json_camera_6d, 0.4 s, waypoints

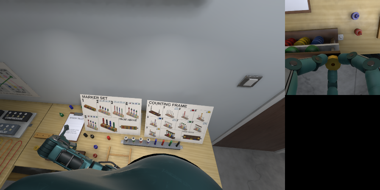R -417 316 701, 0 62 79, 78 50 -39, 22, tips 0 -19 151, 17 10 151, -16 9 152. Base. Head 25 52. Camera 1706, 0 -62 -79
{"arm": {"position": [-0.417, 0.316, 0.701], "rotation": [0.628, -0.613, 0.479, 0.778, 0.495, -0.386], "gripper": 0.022, "thumb": [0.000, -0.019, 0.151], "index": [0.017, 0.010, 0.151], "middle": [-0.016, 0.009, 0.152]}, "base": [0.000, 0.000, 0.000], "head": [0.435, 0.907]}

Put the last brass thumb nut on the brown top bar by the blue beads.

{"arm": {"position": [-0.418, 0.320, 0.705], "rotation": [0.629, -0.612, 0.479, 0.778, 0.496, -0.387], "gripper": 0.006, "thumb": [0.000, -0.010, 0.148], "index": [0.007, -0.001, 0.145], "middle": [-0.010, 0.004, 0.148]}, "base": [0.000, 0.000, 0.000], "head": [0.433, 0.907]}
